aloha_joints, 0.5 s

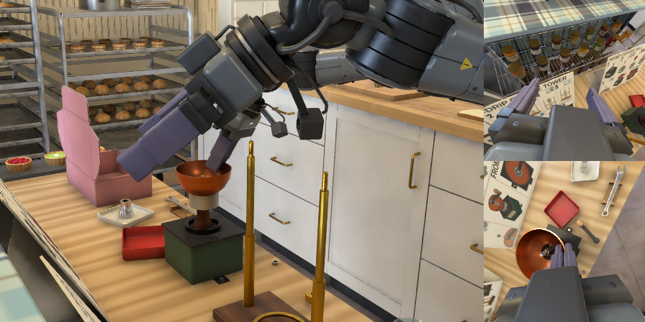R joints -28 -9 31 115 -26 -57 32, 307 -392 201, 43 -11 -89, -56 -81 -17, 6. L joints -20 -4 -8 132 1 -63 -10, 454 159 405, 75 -16 -64, -21 -98 0, 94. Torso joints 695. Base. Camera 469 706 564, -18 -93 -31, -98 19 1
[-0.350, -0.075, -0.148, 2.305, 0.015, -1.102, -0.169, 1.00, -0.491, -0.162, 0.543, 2.003, -0.452, -0.998, 0.558, 0.07, 0.695, 0.000, 0.000, 0.000]

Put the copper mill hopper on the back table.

[-0.350, -0.075, -0.148, 2.306, 0.016, -1.103, -0.169, 1.00, -0.427, -0.167, 0.698, 2.215, -0.997, -1.155, 0.998, 0.00, 0.694, 0.000, 0.000, 0.000]
